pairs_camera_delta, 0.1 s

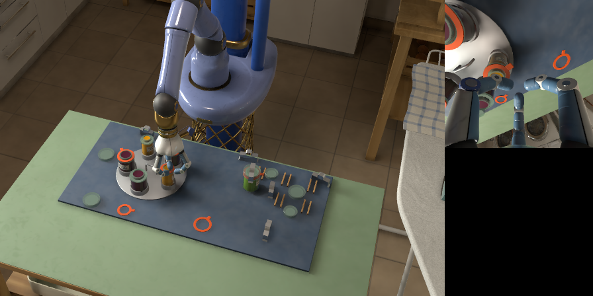R -162 78 1904, 2 82 57, 24 55 -80, 20, tips 0 -18 132, 15 10 132, -16 9 133. Base. Camera 1537, 3 -70 -72

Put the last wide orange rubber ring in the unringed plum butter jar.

position x=+26 y=+33 z=-18 rotation rx=+2.4 ry=-1.2 rz=-0.1 grip=+1 thumb thumb_x=+0 thumb_y=+0 thumb_z=+0 index index_x=+0 index_y=+0 index_z=+0 middle middle_x=+0 middle_y=+0 middle_z=+0 | base forward=+0 left=+0 turn_left=+0.0
